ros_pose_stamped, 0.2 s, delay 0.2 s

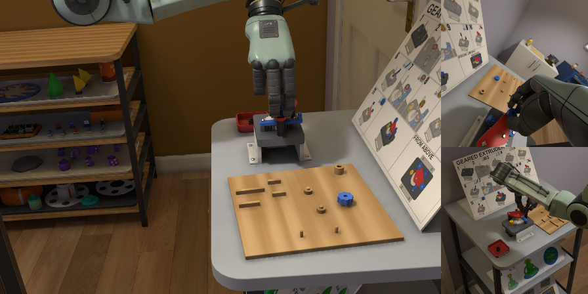R 522 -119 125, 0 0 -100, -32 -95 0, 19, tips 18 36 149, 32 74 150, 7 74 149, -14 52 67. Camera 193 -927 483, 22 86 -45, 96 -28 -7
pose: {position: {x: 0.5217, y: -0.1193, z: 0.1246}, orientation: {x: -0.987, y: 0.163, z: -0.001, w: 0.000}}
gripper: {position: 0.0189}
thumb: {thumb_x: 0.0176, thumb_y: 0.0363, thumb_z: 0.1490}
index: {index_x: 0.0317, index_y: 0.0744, index_z: 0.1500}
middle: {middle_x: 0.0066, middle_y: 0.0741, middle_z: 0.1493}
ring: {ring_x: -0.0143, ring_y: 0.0521, ring_z: 0.0672}

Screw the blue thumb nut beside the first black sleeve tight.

pose: {position: {x: 0.5202, y: -0.1194, z: 0.1248}, orientation: {x: -0.988, y: -0.155, z: 0.001, w: 0.001}}
gripper: {position: 0.0364}
thumb: {thumb_x: 0.0198, thumb_y: 0.0267, thumb_z: 0.1482}
index: {index_x: 0.0307, index_y: 0.0825, index_z: 0.1500}
middle: {middle_x: 0.0076, middle_y: 0.0855, middle_z: 0.1493}
ring: {ring_x: -0.0143, ring_y: 0.0511, ring_z: 0.0732}
